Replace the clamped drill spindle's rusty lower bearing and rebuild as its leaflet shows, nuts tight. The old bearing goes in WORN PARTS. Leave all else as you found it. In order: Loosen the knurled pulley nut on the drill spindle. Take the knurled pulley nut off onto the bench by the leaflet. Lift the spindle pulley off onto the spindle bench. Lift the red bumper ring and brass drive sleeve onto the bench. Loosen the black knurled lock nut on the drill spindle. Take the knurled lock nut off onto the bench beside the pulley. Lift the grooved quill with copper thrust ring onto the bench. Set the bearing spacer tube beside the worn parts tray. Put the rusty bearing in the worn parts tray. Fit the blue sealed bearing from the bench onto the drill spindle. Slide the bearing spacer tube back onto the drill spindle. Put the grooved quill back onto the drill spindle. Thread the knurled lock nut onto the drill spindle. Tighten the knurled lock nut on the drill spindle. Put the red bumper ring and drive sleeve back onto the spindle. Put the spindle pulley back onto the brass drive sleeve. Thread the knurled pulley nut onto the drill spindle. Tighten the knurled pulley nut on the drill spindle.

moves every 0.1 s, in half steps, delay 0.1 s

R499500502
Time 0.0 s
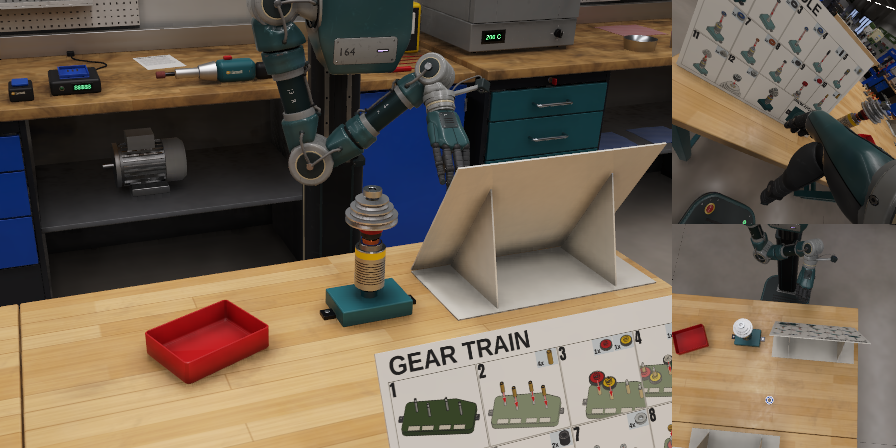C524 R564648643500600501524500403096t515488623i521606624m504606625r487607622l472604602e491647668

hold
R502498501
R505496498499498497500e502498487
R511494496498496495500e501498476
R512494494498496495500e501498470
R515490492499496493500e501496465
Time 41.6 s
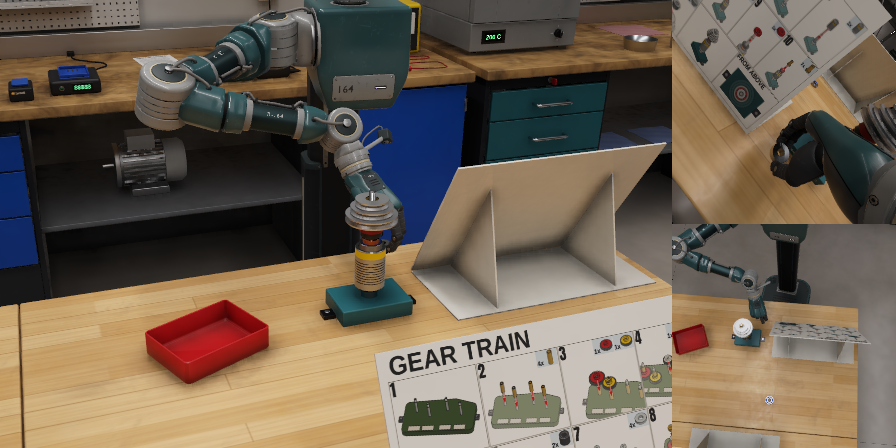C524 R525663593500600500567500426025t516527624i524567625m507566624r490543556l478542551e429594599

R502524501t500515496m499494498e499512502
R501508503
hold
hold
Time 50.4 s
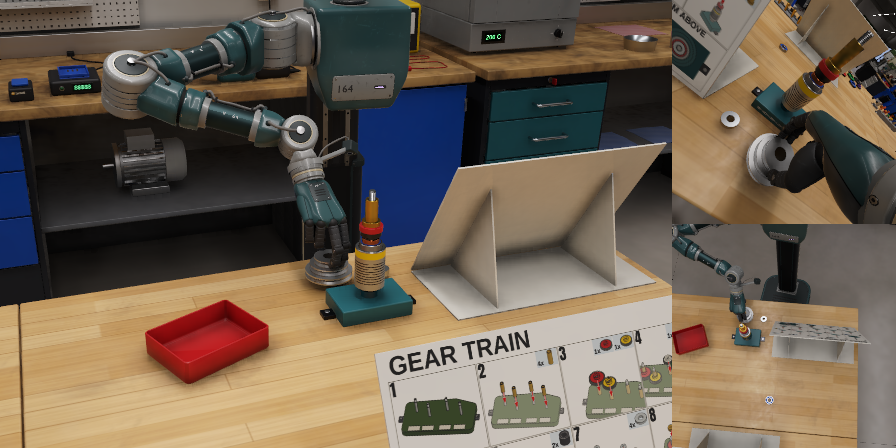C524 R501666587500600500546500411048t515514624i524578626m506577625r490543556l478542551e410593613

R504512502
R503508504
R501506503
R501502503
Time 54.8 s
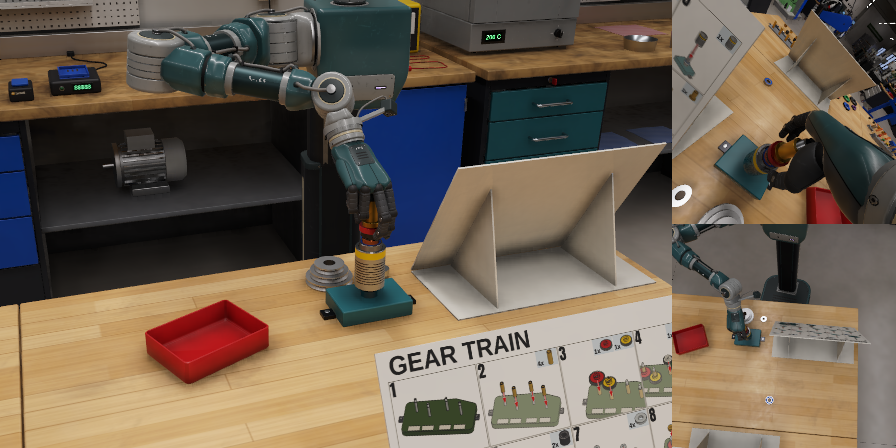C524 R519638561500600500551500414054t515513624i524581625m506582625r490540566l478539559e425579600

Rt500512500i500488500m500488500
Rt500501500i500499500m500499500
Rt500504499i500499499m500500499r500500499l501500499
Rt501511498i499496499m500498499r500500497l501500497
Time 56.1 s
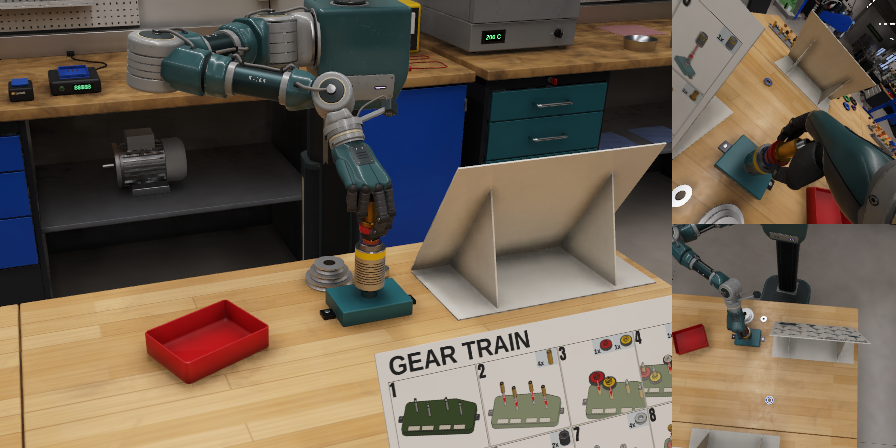C524 R519638561500600500551500414033t515523624i524571625m506570625r491540559l479540553e425579600

R503464504
R503446504t501517496r499501499l500501499
R501432503
R501422503e499462506
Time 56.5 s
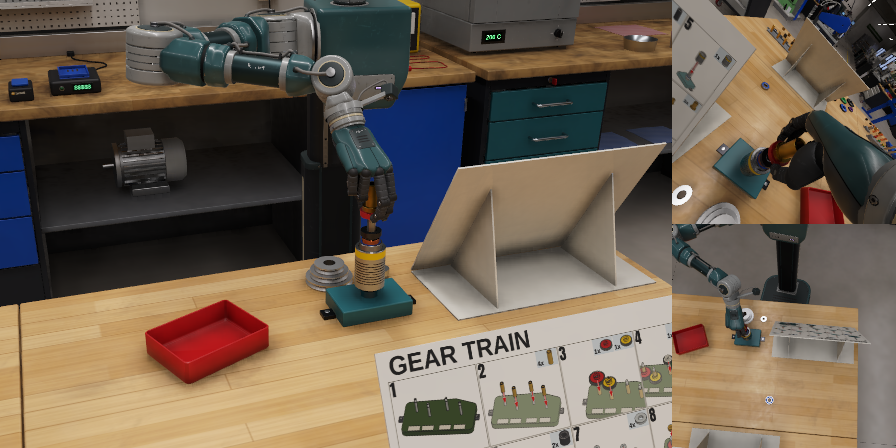C524 R519629561500600500551500414033t515523624i524571625m506571625r490541557l479541552e425576601

R503426517500498500500m500494498r500501499l500501499
R506440543500492500500
R506474565499488502500
R506516579499486502500
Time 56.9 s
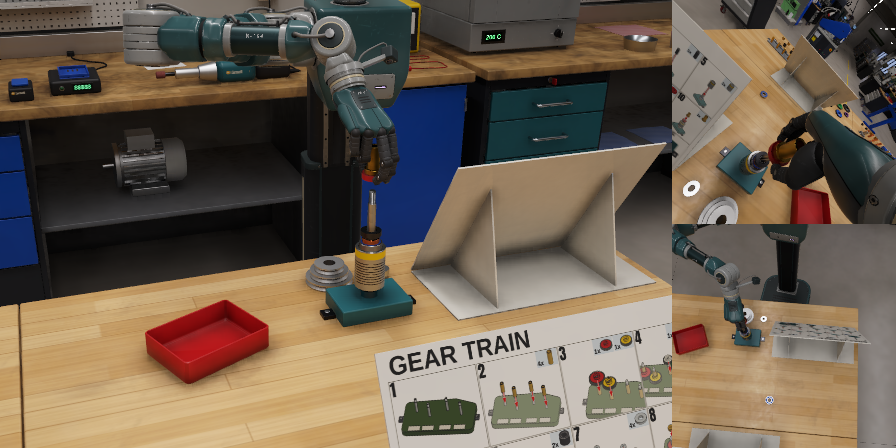C524 R519616567500600500554499416033t515523624i524571625m506571625r490542556l478542551e424569602

R507552572500486500500
R506578556502488501500e491532500
R505592540502490501500e492538498
R504596533500492500500e495546497
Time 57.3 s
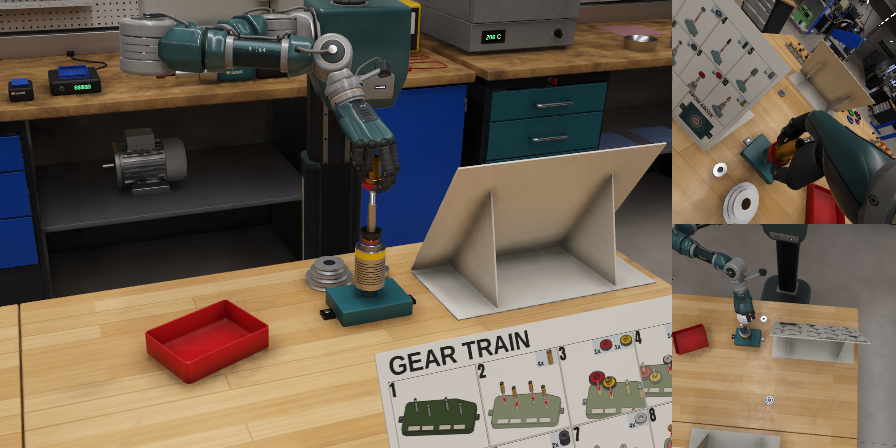C524 R520628580500600500562500421033t515523624i524571625m506571625r490542556l478542551e422573603

R503598530500494500500e500550496
R504596529500494500500e500552496
R504592524500494500500
R502582519500494500500
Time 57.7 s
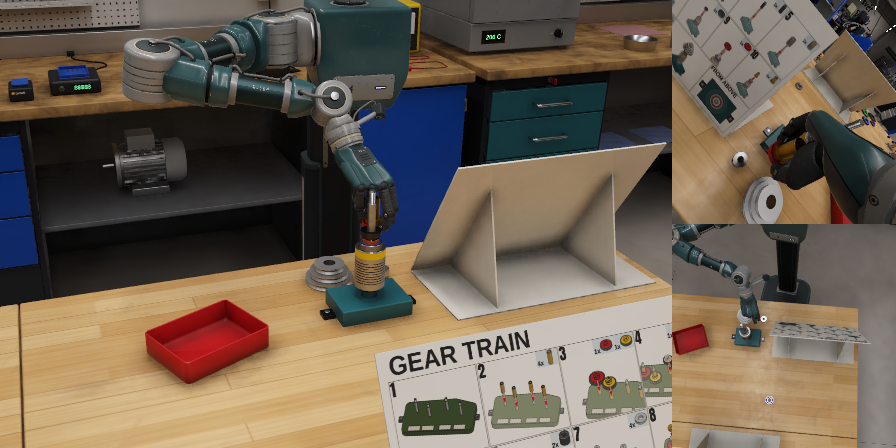C524 R521650586500600500566500425033t515523624i524571625m506571625r490542556l478542551e423584602

R503568512t503516497r500501500
R503552508
R501534503e502514501
R501514503
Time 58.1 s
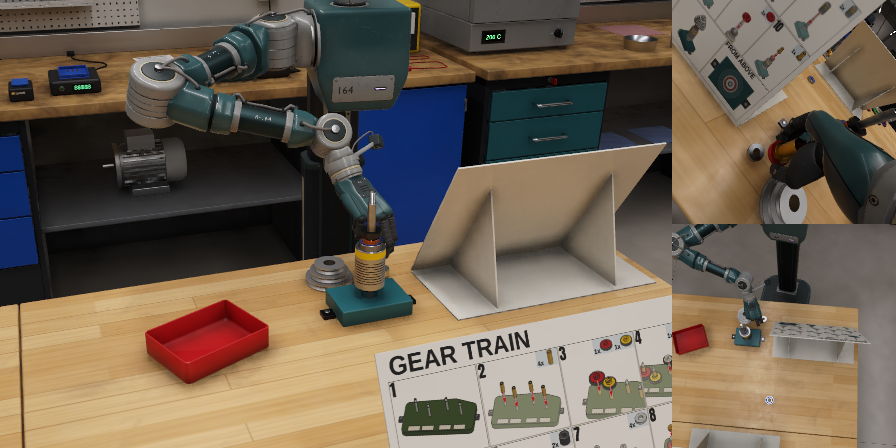C524 R521664588500600500567500426033t516523624i524571625m506570625r490543556l478542551e424593602

hold
hold
hold
R515506514
R528516525t500516496
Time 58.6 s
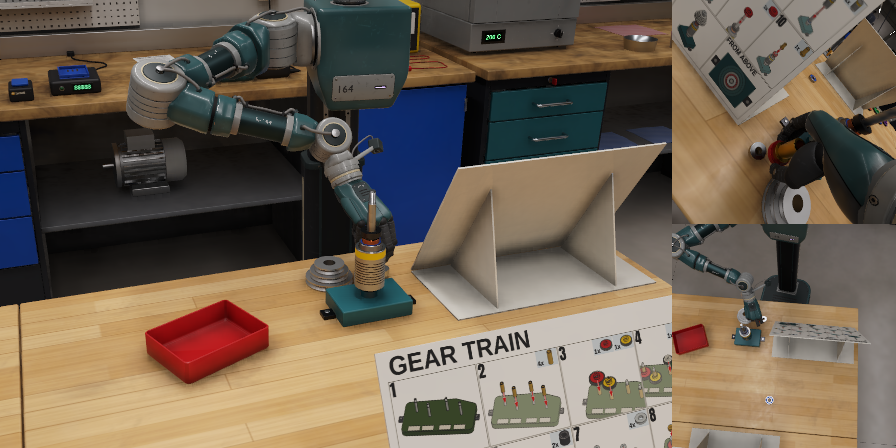C524 R521665588500600500567500426033t516523624i524571625m506570625r490543556l478542551e424594601

R524528523
R512532512
R504526506
R501516503
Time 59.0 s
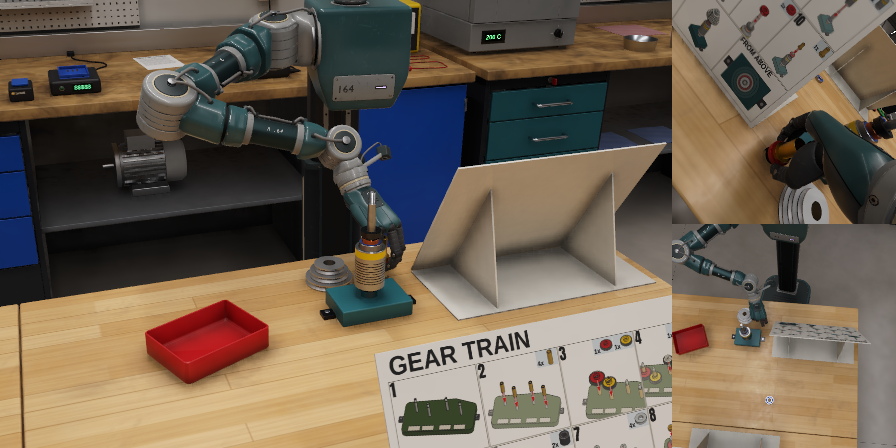C524 R525670592500600500567500426033t515523624i524571625m506570625r490543556l478542551e429599599

hold
R501502503
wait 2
R501504503t501508498i500496499m500497499
Rt501500500i500499500m500499500
Rt500499500i500501500m500501500
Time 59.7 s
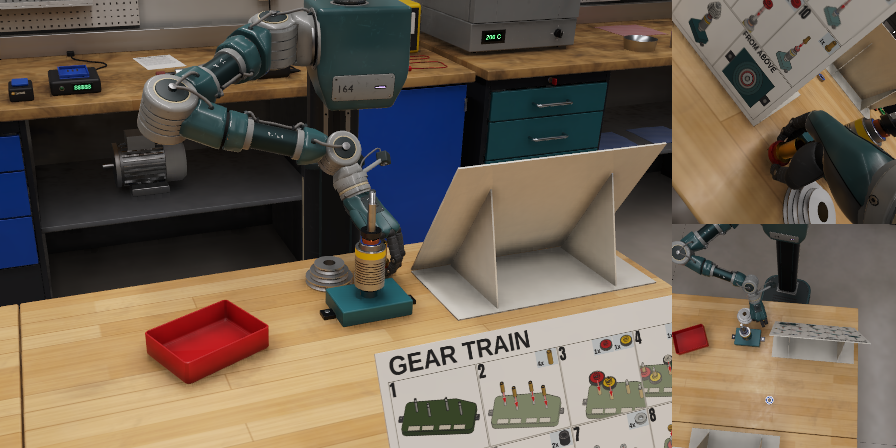C524 R525672592500600500567500426034t515522624i524571625m506571625r490543556l478542551e429600600

Rt500499500i500502500m500502500
Rt500499500i500503500m500503500
Rt500498500i500503500m500503500
Rt500491500i500508500m500508500r500498503l500498503
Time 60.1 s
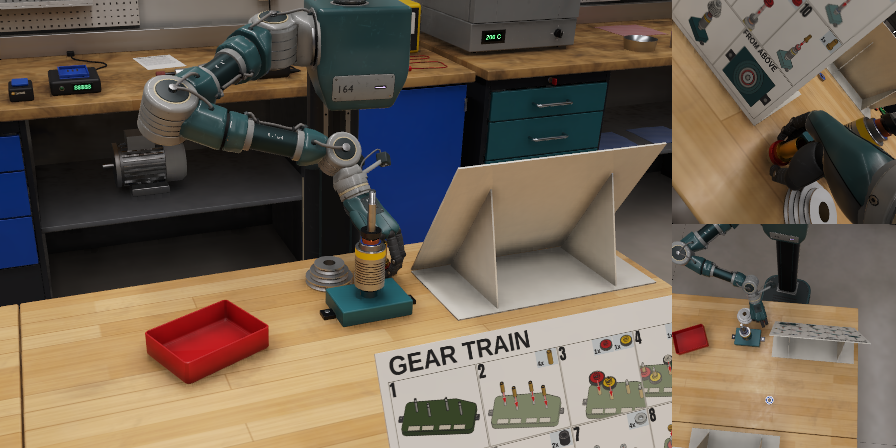C524 R525673592500600500567500426038t515520624i524574625m506573625r490543556l478542551e429601600

Rt500492500r500497504l500499503
Rr500498506l501498506
Rl501499503
hold
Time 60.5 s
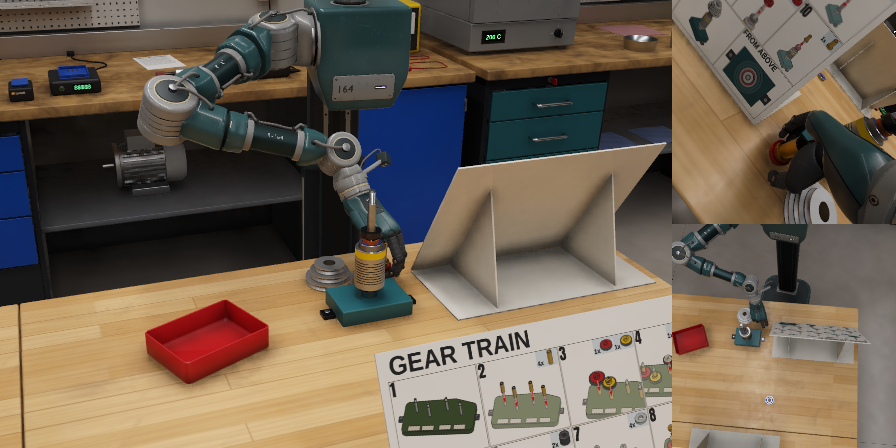C524 R525673592500600500567500426053t515513624i524581625m506580625r490540561l478540555e429601600

Rr500500502l500500502
R502488501r500500502
R502468501r500500502
R503442504r500500502l500500502e493464497
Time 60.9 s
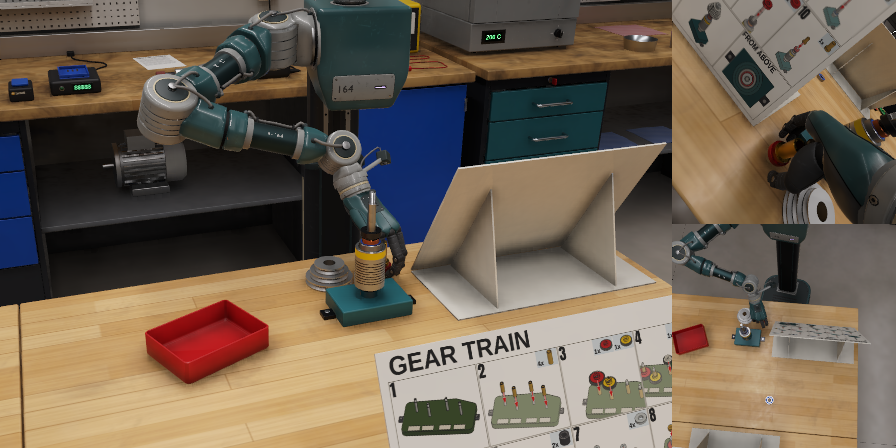C524 R525671592500600500567500426054t515512624i524581625m506581625r490540564l478540558e429600600

R502420505r500500502e491446496
R501406498500510500500t500502500i500499500l501499501e493446497
R498400490500528500500t500508500i499496500m500497500r500500499l501500500e505450494
R497402483500548500500t500502500i500499500m500500501r499500500e520450485
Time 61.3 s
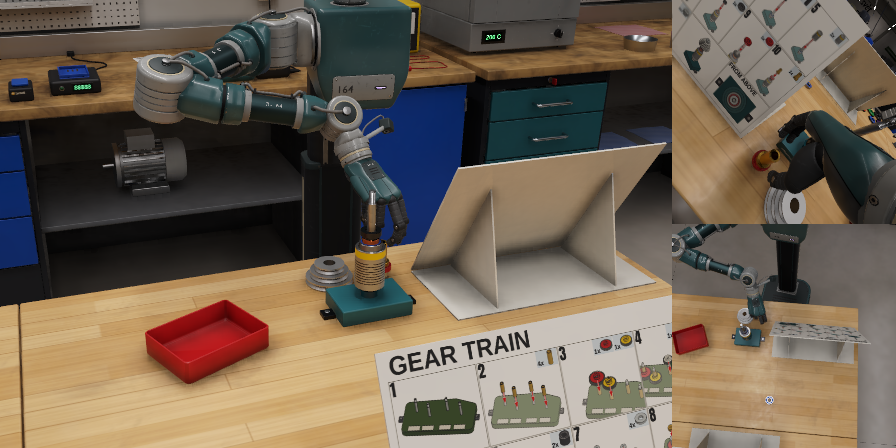C524 R525653591500600500563500422053t515513624i524581625m506581625r490540566l479539559e428591599

R496402476500564500500t500508499i500496500m500496500r500500499l500500499
R497402470502574501500t500498500i500500501m500500501r500500501l500500501
R497402470502578501500e560444478
R495408464500582500500i500501500m500501500e564440482
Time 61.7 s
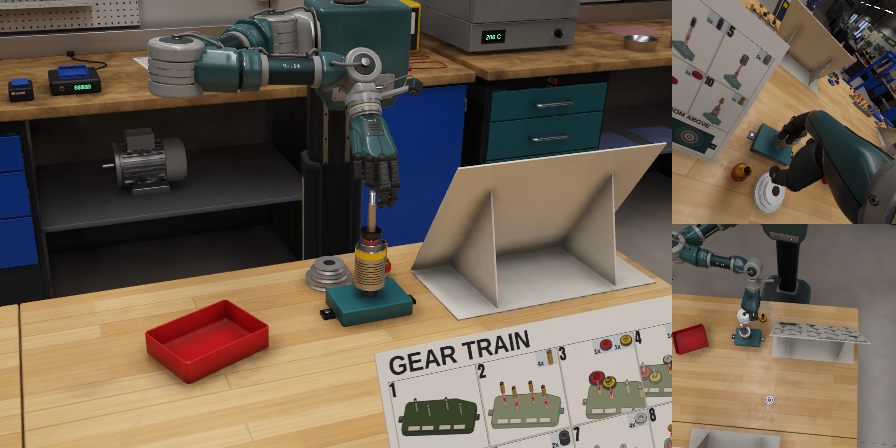C524 R524632585500600500519500402046t515518624i524578626m506578625r490540566l479539559e436580595

R492416452500588500500e562416492
R488436434500592500500e564390506
R485462417499592502500e564388515
R485496421499592502500e574412516
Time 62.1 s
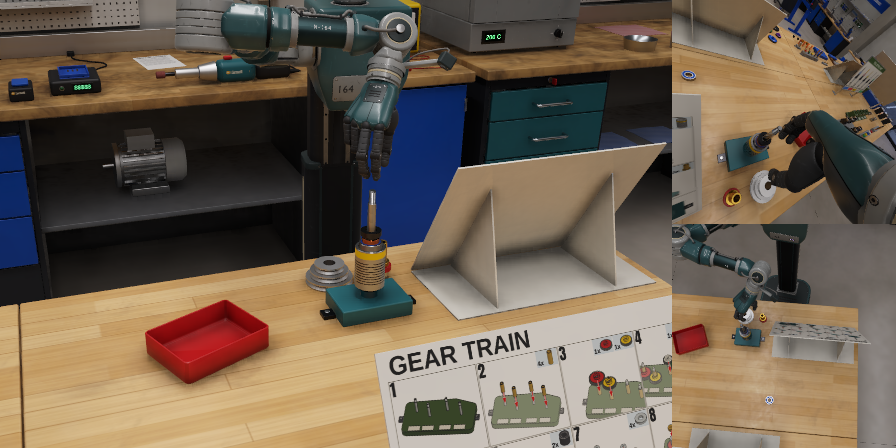C524 R521616572501600500454501411049t515515624i524579625m506579625r490540566l479539560e449562593

R490532442500594500500e585448508
R496558467498592499500e581496493
R500572487497588501500e570538480
R498576499500580500500e558546481
